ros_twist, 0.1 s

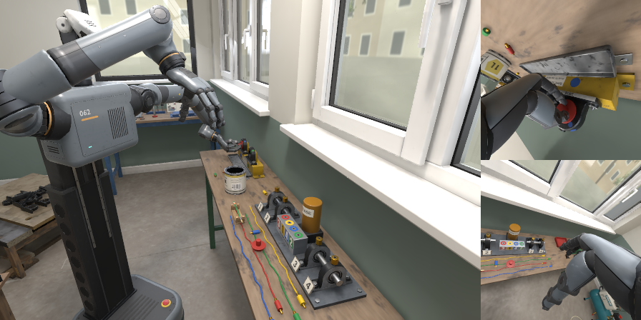R 543 -29 480, 0 0 -100, 100 0 0, 96, tips 17 -13 122, 29 106 123, 6 107 125, -18 107 121. L 226 804 103, 76 65 1, -50 58 64, 9, tips 17 -34 123, 25 -61 124, 6 -58 125, -13 -42 56. Base. Camera 953 -610 651, -42 83 -38, 89 45 -1

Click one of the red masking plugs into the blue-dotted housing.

right_twist: {linear: {x: 0.000, y: 0.000, z: 0.000}, angular: {x: 0.00, y: 0.00, z: 0.00}}
right_gripper: {position: 0.096}
right_thumb: {thumb_x: 0.000, thumb_y: 0.000, thumb_z: 0.000}
right_index: {index_x: 0.000, index_y: 0.000, index_z: 0.000}
right_middle: {middle_x: 0.000, middle_y: 0.000, middle_z: 0.000}
right_ring: {ring_x: 0.000, ring_y: 0.000, ring_z: 0.000}
left_twist: {linear: {x: 0.020, y: 0.016, z: -0.001}, angular: {x: 0.00, y: 0.00, z: 0.00}}
left_gripper: {position: 0.000}
left_thumb: {thumb_x: 0.000, thumb_y: 0.000, thumb_z: 0.000}
left_index: {index_x: 0.000, index_y: 0.000, index_z: 0.000}
left_middle: {middle_x: 0.000, middle_y: 0.000, middle_z: 0.000}
left_ring: {ring_x: 0.000, ring_y: 0.000, ring_z: 0.000}
cmd_vel: {linear: {x: 0.000, y: 0.000}, angular: {z: 0.00}}
